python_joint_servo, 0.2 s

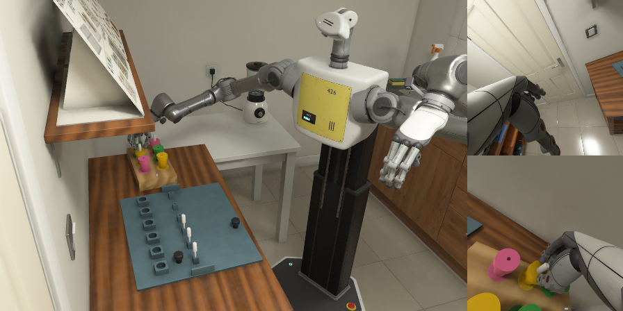R joints -11 64 3 100 35 -58 46, 489 -699 998, 2 -5 -100, 84 -54 4, 21, tips 16 33 134, 26 71 135, 7 70 135, -11 46 63. L joints 29 93 12 117 91 -93 36, 510 482 1426, 0 0 -100, -100 0 0, 104, tips 9 10 133, 25 -112 135, 7 -113 135, -11 -113 131. Torso joints 880. Base. Camera 1328 794 1901, -60 -63 -49, -73 68 2
right.servo_j([-0.192, 1.114, 0.057, 1.746, 0.611, -1.006, 0.800])
right.gripper.move(0.021)
right.move_thumb(0.016, 0.033, 0.134)
right.move_index(0.026, 0.071, 0.135)
right.move_middle(0.007, 0.070, 0.135)
right.move_ring(-0.011, 0.046, 0.063)
left.servo_j([0.512, 1.621, 0.209, 2.047, 1.591, -1.625, 0.623])
left.gripper.move(0.104)
left.move_thumb(0.009, 0.010, 0.133)
left.move_index(0.025, -0.112, 0.135)
left.move_middle(0.007, -0.113, 0.135)
left.move_ring(-0.011, -0.113, 0.131)
torso.move(0.880)
base.move(0.000, 0.000, 0.000)

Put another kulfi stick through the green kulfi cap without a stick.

right.servo_j([-0.199, 1.134, 0.076, 1.770, 0.630, -1.028, 0.805])
right.gripper.move(0.030)
right.move_thumb(0.015, 0.029, 0.134)
right.move_index(0.026, 0.074, 0.134)
right.move_middle(0.007, 0.074, 0.135)
right.move_ring(-0.011, 0.044, 0.069)
left.servo_j([0.510, 1.621, 0.211, 2.047, 1.591, -1.626, 0.623])
